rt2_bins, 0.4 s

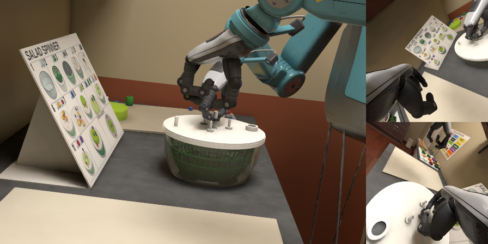R 399 -202 132, 0 0 -100, 90 43 0, 7, tips 18 30 107, 18 62 108, 7 44 68. L 571 46 222, 0 0 -100, -57 82 0, 10, tips 18 -29 107, 18 -65 108, 7 -44 74. Base. Camera 985 735 402, -46 -85 -25, -89 45 11

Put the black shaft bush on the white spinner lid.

0 128 128 121 128 128 128 242 128 128 128 128 128 128 128 128 128 128 128 128 128 128 128 229 128 128 128 128 128 128 128 128 128 128 128 128
